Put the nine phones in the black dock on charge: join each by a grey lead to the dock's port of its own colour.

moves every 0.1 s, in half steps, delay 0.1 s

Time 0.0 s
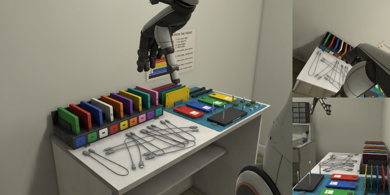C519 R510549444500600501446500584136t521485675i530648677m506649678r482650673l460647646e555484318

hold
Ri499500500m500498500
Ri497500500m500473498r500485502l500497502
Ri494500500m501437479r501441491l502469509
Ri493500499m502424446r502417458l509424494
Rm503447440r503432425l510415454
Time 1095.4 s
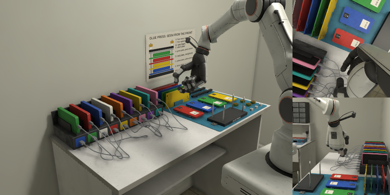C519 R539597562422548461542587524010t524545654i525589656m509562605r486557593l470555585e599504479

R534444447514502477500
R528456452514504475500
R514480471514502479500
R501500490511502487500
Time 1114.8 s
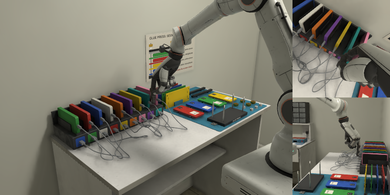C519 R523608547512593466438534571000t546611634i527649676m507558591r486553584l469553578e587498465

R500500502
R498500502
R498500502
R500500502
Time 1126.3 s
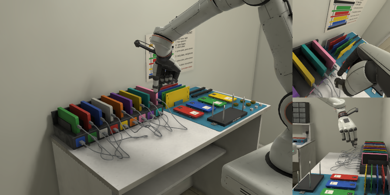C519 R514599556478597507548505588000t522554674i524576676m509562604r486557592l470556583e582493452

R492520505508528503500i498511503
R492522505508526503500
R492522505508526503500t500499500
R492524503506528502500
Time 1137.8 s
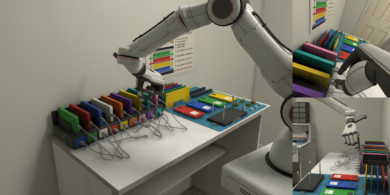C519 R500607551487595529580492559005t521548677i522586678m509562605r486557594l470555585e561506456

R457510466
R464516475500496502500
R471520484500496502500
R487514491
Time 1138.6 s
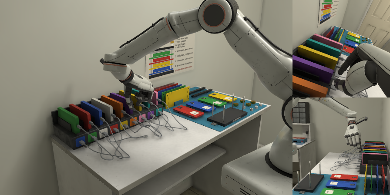C519 R488612543487595528579493561005t521548677i522586678m509562605r486557594l470555585e555511454

R502504502500502500500
R502508504500504500500
R500510504500506502500
R502508502
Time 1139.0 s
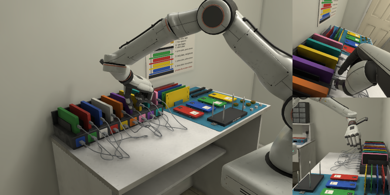C519 R488613543487595529580493560005t521548677i522586678m509562605r486557594l470555585e554512455

R502508502500502500500
R502508502
R500510502
R502506502
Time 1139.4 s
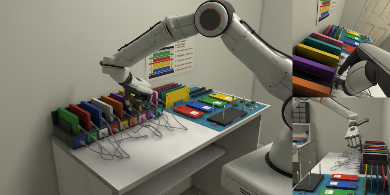C519 R487616544487595529581493558005t521548677i522586678m509562605r486557594l470555585e552514456

R502504500
hold
hold
hold
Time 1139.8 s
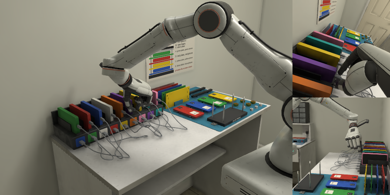C519 R487617544487595529581493558005t521548677i522586678m509562605r486557594l470555585e552515456

Rt500504500i500496500
Rt500505500i500495500
Rt500505500i500495500
Rt501500500i500495500
Rt500498500i500495500
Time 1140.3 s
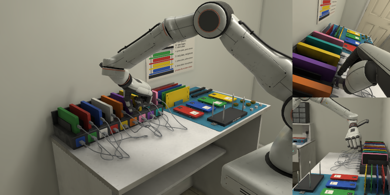C519 R487617544487595529581493558000t521552677i523581678m509562605r486557594l470555585e552515456

Ri501494500
Rt501513496i502488495m500499499r500500499l500500499
Rt503529490i505475488m500500495r500500496l500500496
Rt505542482i508464480l501500496
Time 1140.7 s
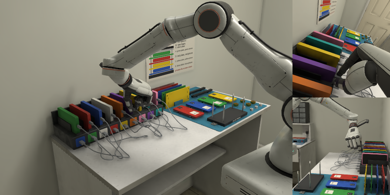C519 R487617544487595529581493558000t521551677i523576678m509562605r486557593l470555585e552515456

Ri506462479m500500495r500500496l501501496
R502498500m500500496r500500496l501501496
Rm500500496r500500496
Rm500500496r500501496l500501497
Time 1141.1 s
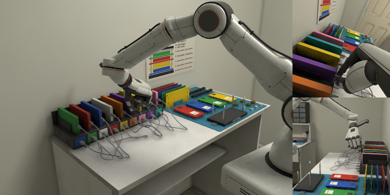C519 R487617544487595529581493558000t520555676i524576678m509562598r486557588l470556579e552515456

Rm500500496r499501496l500501497
Rm500500496r499501496l500501497
Rt507538483m500500496r499501496l500501497
hold
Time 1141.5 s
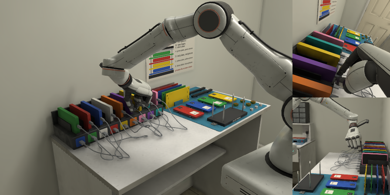C519 R487617544487595529581493558000t520555676i524576678m509562593r486558583l470558575e552515456

Ri507462480m500501497r500502498l500501498
hold
R502498500t507543479i508458476r500502499l500501499
R500498502t508544478i509457475r499502499
R498498504i509456475
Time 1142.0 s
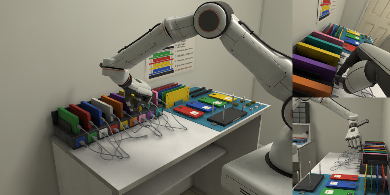C519 R487617544487595529581493558000t520555676i524576678m509564589r486560580l469559572e552515456

R496498506
R495496508
R493496507
R493496509
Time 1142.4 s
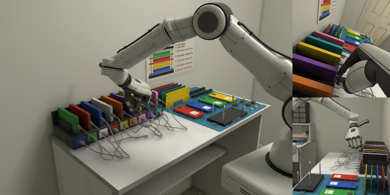C519 R486617544488595528581493558000t519556675i523577678m509564589r485561579l468560572e551516457

R493496509
R493498511
R491498511
Rt513543479i510455474
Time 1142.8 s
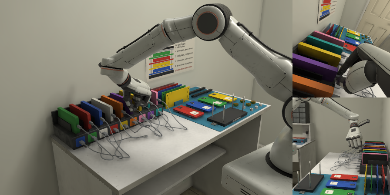C519 R486617545488595528582493558000t518556675i523577678m509564589r485561579l468560572e551516457

R491498511
Rt510543478i509456474
hold
hold
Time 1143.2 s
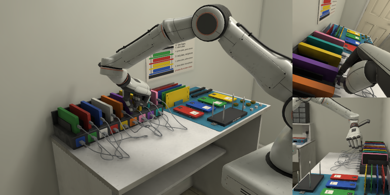C519 R486617545488595528582493557000t516556675i523577678m509564589r485561579l468560572e550517457

R493498509
hold
R493498507502502502500
R491498507502510502500
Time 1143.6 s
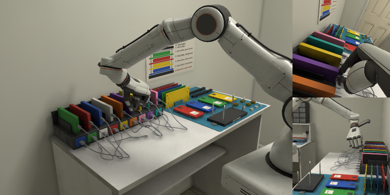C519 R485617545488595528582493557000t514557674i523577678m509564589r485561579l468560572e550517457

R489498507500516500500
R490498505500518500500
R490498505502514502500
R492498505502506502500
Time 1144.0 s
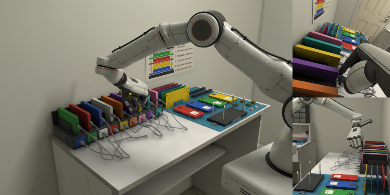C519 R485617545491595529588494547000t513558674i524577678m509564589r485561579l468560572e547522459

hold
hold
R496496504
R500496502
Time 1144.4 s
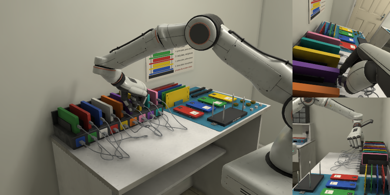C519 R485617545492595530590494544000t512559673i524577678m509564589r485561579l468560572e546524459

R502498500
R502498500
hold
hold
R502498500500500500500
